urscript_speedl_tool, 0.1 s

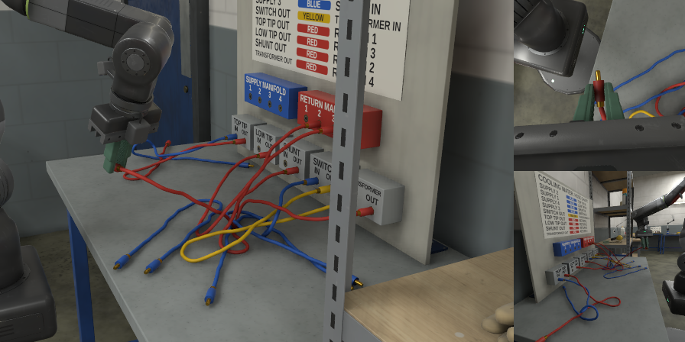R -247 318 994, -32 90 30, 67 -1 74, 13. Base. Camera 498, 0 31 95, 100 -1 0

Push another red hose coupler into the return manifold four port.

speedl(in_tool([-0.030, 0.085, -0.142, -0.62, 0.03, 1.27]), a=5)
rq_move(254)
set_base([0.000, 0.000, 0.00])
